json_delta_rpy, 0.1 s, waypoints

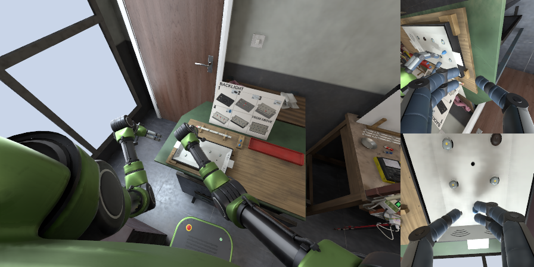R 541 207 916, 0 0 -100, -100 9 0, 22, tips 0 -20 146, 12 19 146, -12 18 147. L 503 412 965, 30 -63 -72, 32 77 -54, 26, tips 0 22 145, 12 -21 147, -12 -21 147. Base. Camera 103 24 1710, 55 17 -82, 29 -96 0

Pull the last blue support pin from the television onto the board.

{"right": {"position": {"x": -12.1, "y": 20.7, "z": -11.9}, "rotation": {"roll": 0.0, "pitch": 0.3, "yaw": 0.1}, "thumb": {"thumb_x": 0.0, "thumb_y": 0.1, "thumb_z": 0.0}, "index": {"index_x": 0.0, "index_y": -0.4, "index_z": -0.1}, "middle": {"middle_x": 0.0, "middle_y": 0.1, "middle_z": -0.1}}, "left": {"position": {"x": 0.0, "y": -0.2, "z": 0.0}, "grip": 0.21, "thumb": {"thumb_x": 0.0, "thumb_y": 0.2, "thumb_z": 0.1}, "index": {"index_x": 0.0, "index_y": -0.3, "index_z": 0.1}, "middle": {"middle_x": 0.0, "middle_y": -0.3, "middle_z": 0.1}}, "base": {"forward": 0.5, "left": 0.0, "turn_left": 0.0}}
